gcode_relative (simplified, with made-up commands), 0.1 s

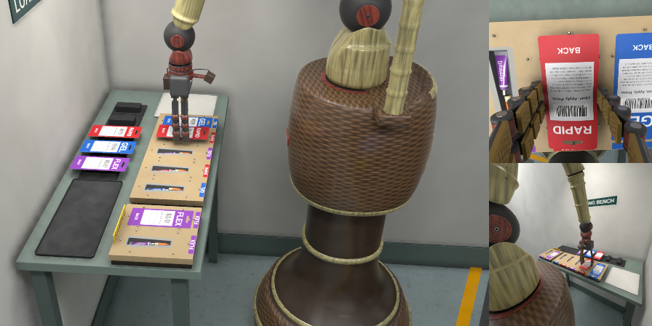R 501 -28 58, 0 0 -100, -4 -100 0, 64. Camera 339 1397 871, -1 -84 -54, -100 -1 3

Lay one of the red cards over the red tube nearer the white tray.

G91 G1 X-0.2 Y-0.1 Z-2.2 A0.0 B0.0 C0.0 S63.0
